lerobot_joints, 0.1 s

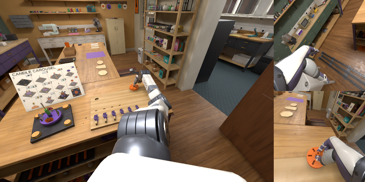R joints -21 53 65 53 47 -51 26, 225 -911 68, 42 0 -91, 5 -100 2, 1, tips 14 35 124, 17 60 126, 6 44 69, -10 40 61, -21 40 55. L joints 58 55 -31 112 58 -96 35, 555 313 301, 0 0 -100, -100 0 0, 96, tips 15 12 123, 21 -106 124, 4 -106 125, -13 -107 122, -28 -104 102. Torso joints 766. Base. Head -81 37. Camera 64 -86 631, 13 -78 -61, -99 -16 0
{"right_j1.pos": -20.7, "right_j2.pos": 53.3, "right_j3.pos": 64.9, "right_j4.pos": 52.6, "right_j5.pos": 47.3, "right_j6.pos": -50.8, "right_j7.pos": 26.0, "right_grip.pos": 1, "right_thumb_x.pos": 14.1, "right_thumb_y.pos": 35.2, "right_thumb_z.pos": 124.3, "right_index_x.pos": 16.6, "right_index_y.pos": 59.7, "right_index_z.pos": 125.9, "right_middle_x.pos": 6.3, "right_middle_y.pos": 43.5, "right_middle_z.pos": 68.7, "right_ring_x.pos": -9.8, "right_ring_y.pos": 40.4, "right_ring_z.pos": 60.8, "right_little_x.pos": -21.1, "right_little_y.pos": 39.7, "right_little_z.pos": 55.3, "left_j1.pos": 57.9, "left_j2.pos": 55.5, "left_j3.pos": -31.1, "left_j4.pos": 111.7, "left_j5.pos": 58.1, "left_j6.pos": -96.3, "left_j7.pos": 35.5, "left_grip.pos": 100, "left_thumb_x.pos": 15.1, "left_thumb_y.pos": 12.0, "left_thumb_z.pos": 123.1, "left_index_x.pos": 21.1, "left_index_y.pos": -105.6, "left_index_z.pos": 124.2, "left_middle_x.pos": 4.0, "left_middle_y.pos": -106.2, "left_middle_z.pos": 125.3, "left_ring_x.pos": -12.6, "left_ring_y.pos": -106.9, "left_ring_z.pos": 121.5, "left_little_x.pos": -28.2, "left_little_y.pos": -104.4, "left_little_z.pos": 102.2, "t1.pos": 766.0, "forward.pos": 0.0, "left.pos": 0.0, "turn_left.pos": 0.0, "pan.pos": -80.7, "tilt.pos": 37.3}

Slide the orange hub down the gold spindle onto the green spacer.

{"right_j1.pos": -21.7, "right_j2.pos": 53.7, "right_j3.pos": 66.1, "right_j4.pos": 54.2, "right_j5.pos": 47.1, "right_j6.pos": -52.5, "right_j7.pos": 26.9, "right_grip.pos": 0, "right_thumb_x.pos": 16.9, "right_thumb_y.pos": 50.5, "right_thumb_z.pos": 119.1, "right_index_x.pos": 18.6, "right_index_y.pos": 44.5, "right_index_z.pos": 120.6, "right_middle_x.pos": 6.3, "right_middle_y.pos": 43.5, "right_middle_z.pos": 65.7, "right_ring_x.pos": -9.8, "right_ring_y.pos": 41.4, "right_ring_z.pos": 57.8, "right_little_x.pos": -21.1, "right_little_y.pos": 40.7, "right_little_z.pos": 53.3, "left_j1.pos": 57.9, "left_j2.pos": 55.5, "left_j3.pos": -31.1, "left_j4.pos": 111.7, "left_j5.pos": 58.1, "left_j6.pos": -96.3, "left_j7.pos": 35.5, "left_grip.pos": 100, "left_thumb_x.pos": 15.0, "left_thumb_y.pos": 12.0, "left_thumb_z.pos": 123.1, "left_index_x.pos": 21.1, "left_index_y.pos": -105.6, "left_index_z.pos": 124.2, "left_middle_x.pos": 4.0, "left_middle_y.pos": -106.2, "left_middle_z.pos": 125.3, "left_ring_x.pos": -12.6, "left_ring_y.pos": -106.9, "left_ring_z.pos": 121.5, "left_little_x.pos": -28.2, "left_little_y.pos": -104.4, "left_little_z.pos": 102.2, "t1.pos": 766.0, "forward.pos": 0.0, "left.pos": 0.0, "turn_left.pos": 0.0, "pan.pos": -80.6, "tilt.pos": 37.3}
